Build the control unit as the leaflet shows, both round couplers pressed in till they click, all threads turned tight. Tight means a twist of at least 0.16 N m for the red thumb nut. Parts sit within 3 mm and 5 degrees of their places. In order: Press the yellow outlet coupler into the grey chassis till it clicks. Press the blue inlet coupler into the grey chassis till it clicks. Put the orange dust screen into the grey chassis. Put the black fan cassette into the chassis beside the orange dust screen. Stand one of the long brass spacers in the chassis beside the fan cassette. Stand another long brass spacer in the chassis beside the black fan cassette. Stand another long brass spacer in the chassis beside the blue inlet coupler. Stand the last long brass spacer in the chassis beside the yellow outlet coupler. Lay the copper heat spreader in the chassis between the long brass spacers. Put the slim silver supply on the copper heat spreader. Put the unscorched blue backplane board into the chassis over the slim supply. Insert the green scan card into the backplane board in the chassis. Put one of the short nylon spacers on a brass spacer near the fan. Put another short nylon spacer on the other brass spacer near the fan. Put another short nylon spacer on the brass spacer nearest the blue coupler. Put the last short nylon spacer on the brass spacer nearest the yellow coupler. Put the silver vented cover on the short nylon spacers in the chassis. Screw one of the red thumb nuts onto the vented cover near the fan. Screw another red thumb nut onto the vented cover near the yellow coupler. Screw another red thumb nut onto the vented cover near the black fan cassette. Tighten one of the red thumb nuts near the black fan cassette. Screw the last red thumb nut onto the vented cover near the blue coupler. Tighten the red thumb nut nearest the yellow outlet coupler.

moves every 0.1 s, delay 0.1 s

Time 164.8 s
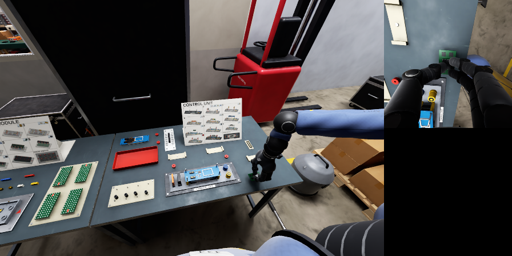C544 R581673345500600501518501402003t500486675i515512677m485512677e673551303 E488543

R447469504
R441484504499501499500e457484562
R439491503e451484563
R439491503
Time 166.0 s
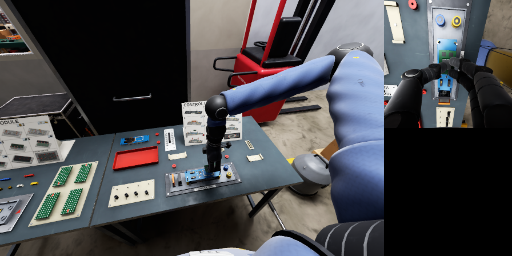C544 R518661350502600500516500401003t500486675i515512677m485511677e616538364 E488543

R499509499501500501500e503506499
Re507505497
hold
hold
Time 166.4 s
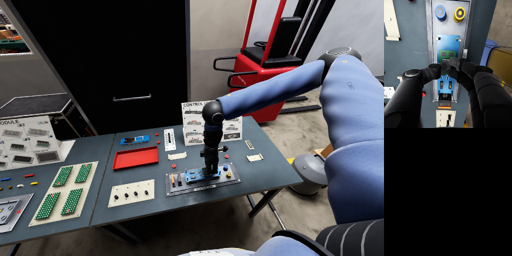C544 R516666350501600500516500401003t500486675i515512677m485511677e614541366 E488543

hold
R499503499501500501500
R499505498502500501500
R499506498502500501500
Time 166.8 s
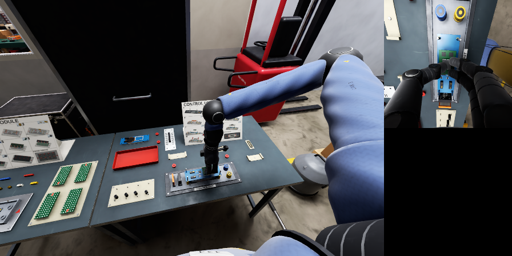C544 R516666350500600501516501401003t500486675i515512677m485511677e614541365 E488543

R499505499
R499505499
R499504499
hold
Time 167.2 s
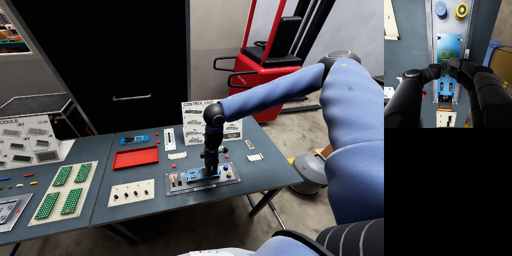C544 R516669350499600502516503401003t500486675i515512677m485512677e615544365 E488543

hold
R499499499
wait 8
Rt500504498i500497499m500497498
R500500498t500498500i500502500m500502500
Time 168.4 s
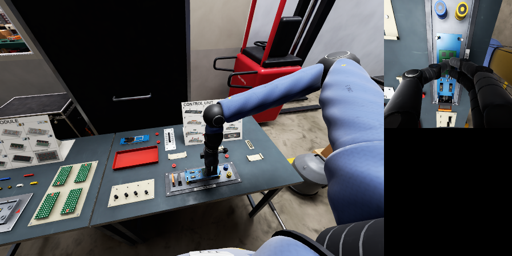C544 R516669350499600502516503401003t500487675i515512677m485512677e614544365 E488543

Rt500492501i500507501m500507501
R499500499t500491501i500509501m500509501
Rt500493501
hold
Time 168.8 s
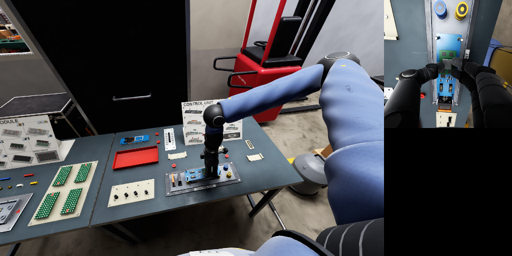C544 R516670350499600502516503401017t500479676i515519678m485519678e615544365 E488543

hold
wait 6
R500499498
hold
hold
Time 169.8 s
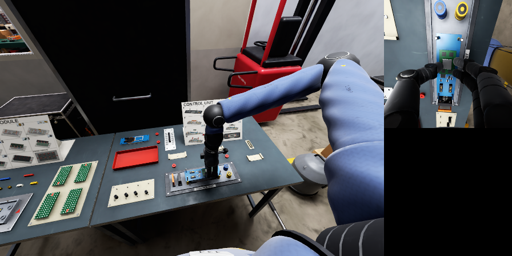C544 R516670350499600502516503401021t500478676i515521678m485521678e615544365 E488543

R499498499
R499492499
R497484498
R489472496500503500500t500503499i500498499m500498499
R478465493499507500500t500501500i500498500m500498500
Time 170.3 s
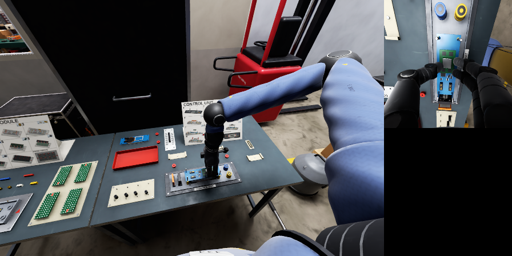C544 R516667350499600502516503401021t500478676i515521678m485521678e615542365 E488543

R461474489499514499500t500503499m500498499e461482517
R447489486498519499500t500506498i500496499m500495499e442492524
R440502484498521499500t500499500i500501500m500501500e434503525
R440506483498521500500t500498501i500501500m500501501e436510520
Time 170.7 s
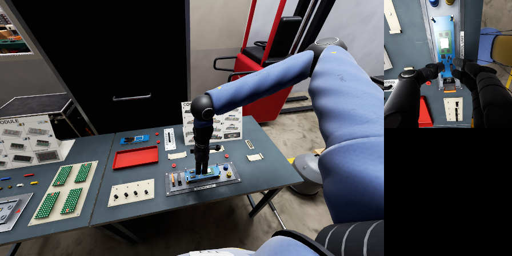C544 R501657347499600501498501400015t500481675i515519678m485518677e598536373 E488543

R441508483498522501500e438514515
R441508483498522501500t500499501e439514512
R441508483499521501500i500500501e443516510
R440508483499521501500e440503506
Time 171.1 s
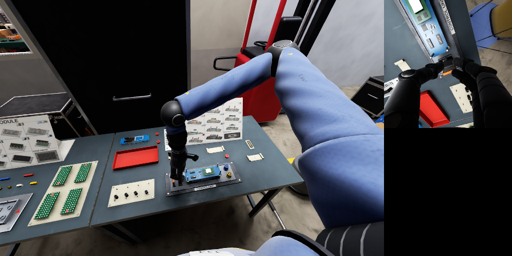C544 R473661340500600498463498407018t500479676i515519677m485519678e563541382 E488543

R440509483499522502500e440494502
R441508484499522502500e444503499
R446509485499520502500e453514498
R452511486499517502500
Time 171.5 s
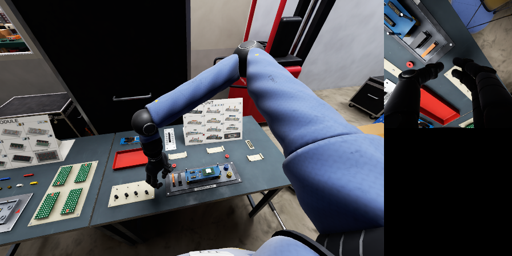C544 R452665334498600497439496421018t500479677i515520678m485519678e543540382 E488543

R463514489499513502500
R475516492499509501500
R487514496500505501500
R494510498
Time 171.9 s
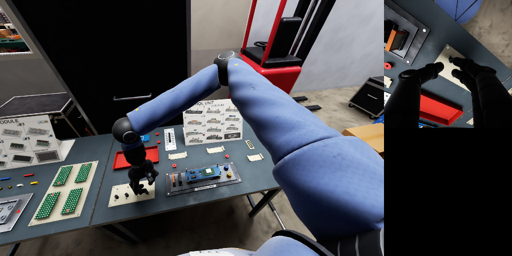C544 R436671330496600495424494435018t500479677i515520678m485519678e528548382 E488543

R498505498
hold
hold
hold
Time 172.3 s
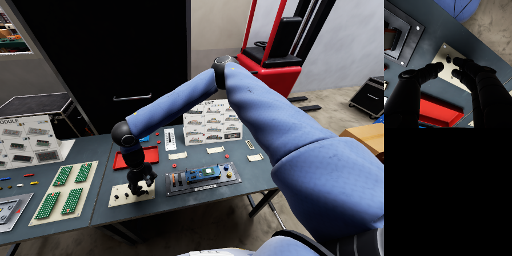C544 R434674330495600496423494436018t500479677i515519678m485519678e527551381 E488543

R500506498
R500513498
R500518498
R500518498
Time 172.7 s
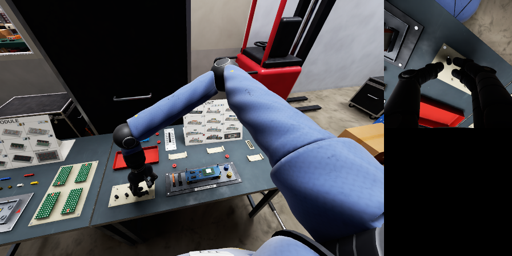C544 R434678330495600496423494436018t500479677i515519678m485519678e527553381 E488543

R500515498
R500510499e501506500
R499505499
hold
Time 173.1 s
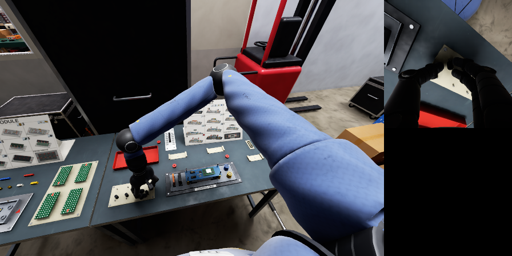C544 R434683330495600496423494436018t500479677i515519678m485519678e526558381 E488543

hold
Rt500504500i500495500m500496500
Rt500505500i500494500m500495500
Rt500505500i500494500m500495500
Rt500505500i500494500m500495500
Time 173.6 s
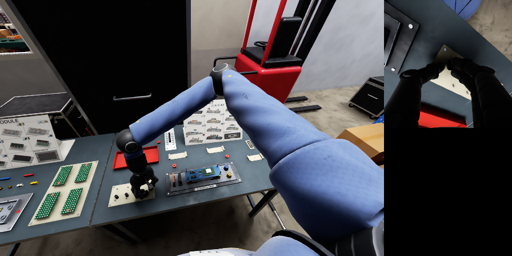C544 R434684330495600496423494436010t500483677i515515678m485516678e526558381 E488543

Rt500505500i500494500m500495500
Rt500505500i500494500m500495500
Rt500501499i500498499m500499499
Rt500503498i500497498m500497498
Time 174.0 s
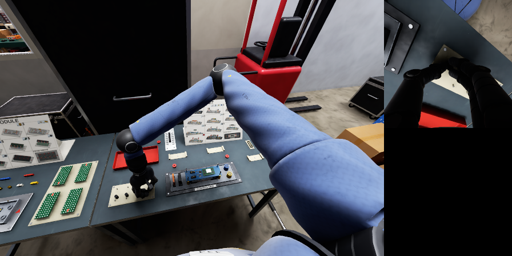C544 R434684330495600496423494436002t500487677i515510679m485512679e526558381 E488543

Rt500504498i500496498m500496498
hold
hold
R500494499
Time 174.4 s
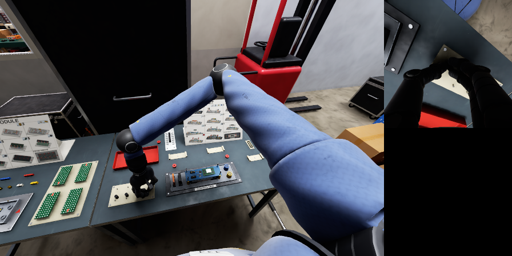C544 R434684330495600496423494436000t500488676i515509678m485512678e526558381 E488543

R501487499
R504481501i500498499m500495498
R510478504500499500500
R525475511500498500500
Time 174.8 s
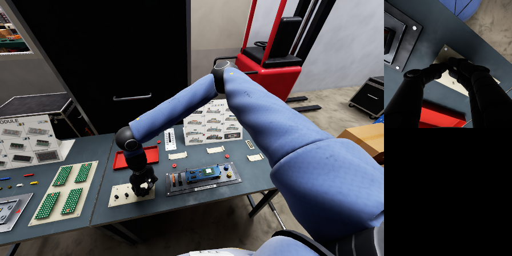C544 R435679330495600496423494436000t500488676i515508678m485512678e528555381 E488543

R540474517500496500500e549476505
R550473522500495500500e562473504
R553474523500495500500e565477500
R554475524499495499500e568477497
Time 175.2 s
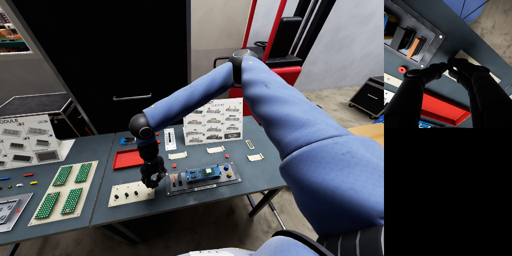C544 R451669336495600496427493432000t500488676i515508677m485512678e546545383 E488543

R552476523499495499500e566478493
R550477523500495499500e563480490
R546482520500495499500e557485488
R538490517500496499500
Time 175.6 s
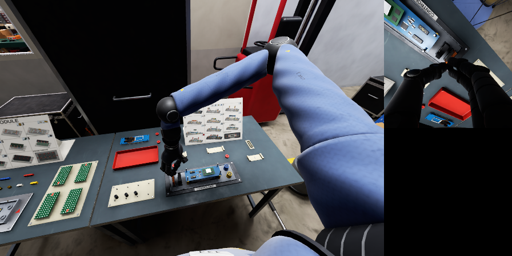C544 R473659346495600496432493427000t500488676i515508677m485512678e573535379 E488543

R530499512500497499500
R517504508
R507507503
R500505500t500504498i500500501
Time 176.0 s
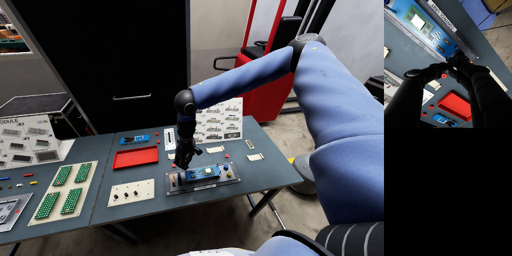C544 R486658352495600495435493424000t500488676i515508677m485512678e588534376 E488543

hold
hold
R500499498t500503499i500498498m500496499
Rt500502499m500497499
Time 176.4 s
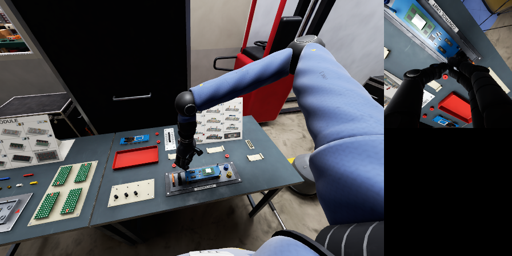C544 R486659352496600495435494424000t500488676i515508679m485512678e589535376 E488543

Ri500499499
R499501499499500500500
R500505499
R501508500498500501500
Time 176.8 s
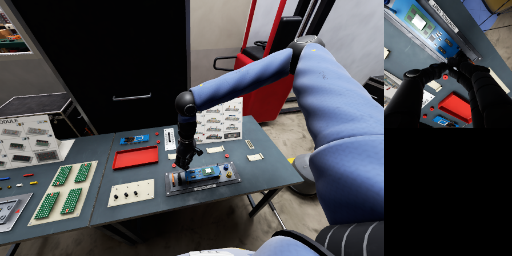C544 R486659352496600495435493424000t500488676i515508677m485512678e589535376 E488543

R501508500
R500506499t500503499m500496499
R499505499
R499508499
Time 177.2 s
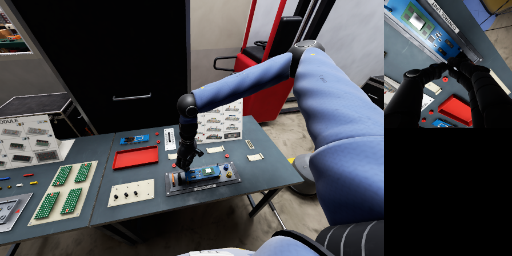C544 R487662352495600493435491424000t500488676i515508677m485512678e590538375 E488543

R499513499e500507501
R499516499e499511501
R499514499e501510501
R500512498t500504499m500496498e502510500
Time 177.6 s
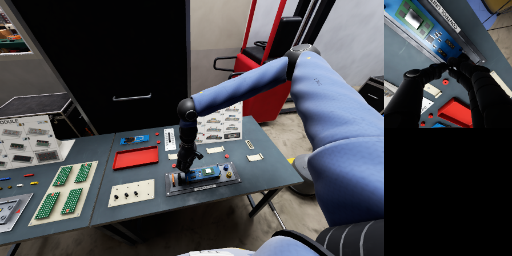C544 R487668353495600493435491424000t500488676i515508677m485512678e589542376 E488543

R500507499e501508499
R500504498
R499499499t500503499i500500501
hold
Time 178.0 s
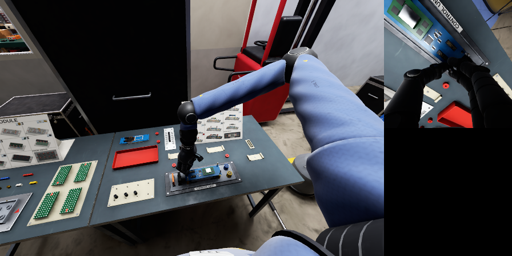C544 R487671352495600493435491424000t500488676i515508678m485512678e589543376 E488543

Rt500502499i500498499m500497499
hold
Ri500499499m500498499
Rt500499500i500504500m500501500
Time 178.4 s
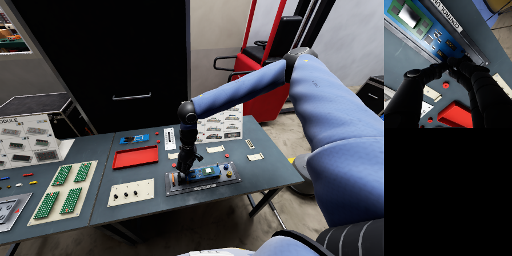C544 R487671352495600493435491424000t500488676i515508678m485512678e589543376 E488543

Rt500495500i500507500m500503500
Rt500494500i500508500m500504500
Ri500507501
Rm500503500
